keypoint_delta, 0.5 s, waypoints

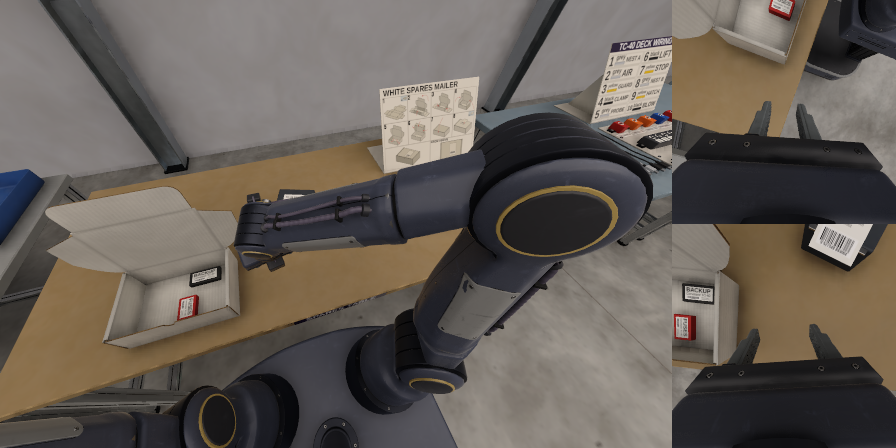R -152 477 274, -18 92 33, 88 1 47, 72. L -576 402 35, 29 94 18, 53 0 -85, 36. Base. Head -18 52. Camera 599, 0 79 62, 100 0 0

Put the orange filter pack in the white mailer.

R638506623500501487491500501 L500500500500500500499500500 B500500500
